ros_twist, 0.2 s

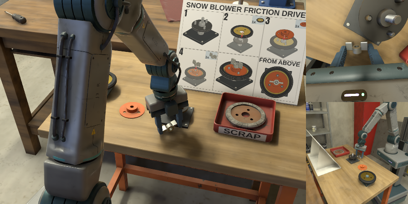R 489 12 26, 7 -7 -99, 74 -66 10, 51. Camera -225 -336 718, 69 39 -60, 48 -88 -2

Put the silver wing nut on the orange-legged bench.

twist: {linear: {x: -0.058, y: 0.031, z: 0.038}, angular: {x: 0.13, y: 0.19, z: 1.18}}
gripper: {position: 0.040}
